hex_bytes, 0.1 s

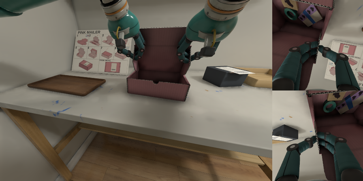R 180 46 326, 15 69 71, -96 -7 27, 0, tips 0 -8 141, 12 5 142, -12 7 144. L -6 45 379, 27 75 60, -96 16 23, 0, tips 0 8 142, 12 -5 143, -12 -7 144. Base. Head 12 28. Camera 987, 0 47 88, 100 0 0

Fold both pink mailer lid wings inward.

8128027FE7EC7D07EEFFF8007FA80D8007EC7F480080080085080780583F74D831FFF800800800800800800800800800800800800800800
